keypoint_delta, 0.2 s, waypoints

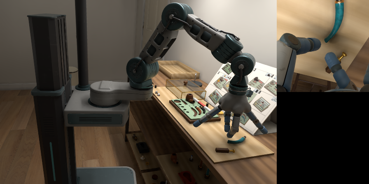R 372 412 685, 4 100 0, -15 0 -99, 18, tips 0 -18 158, 124 0 138, 0 18 157, -124 0 138. Base. Camera 474, 2 37 93, 100 -6 0

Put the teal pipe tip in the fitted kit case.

R502513497501500498499499499t500499500i500500500m500500500r500500500
